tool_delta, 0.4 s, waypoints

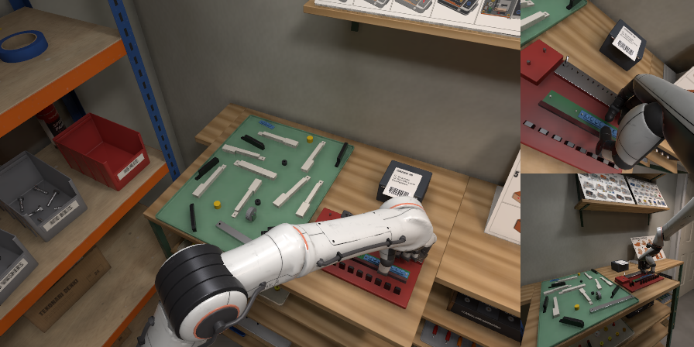R 244 891 526, -11 98 -16, 55 19 81, 2, tips 24 48 155, 25 82 157, 9 62 97, -14 58 87, -30 57 78. Base. Camera 1801, -6 71 70, 100 9 0

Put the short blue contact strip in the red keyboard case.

R500494469500500500502t500499499i500503499m499499507r500500505l500500504
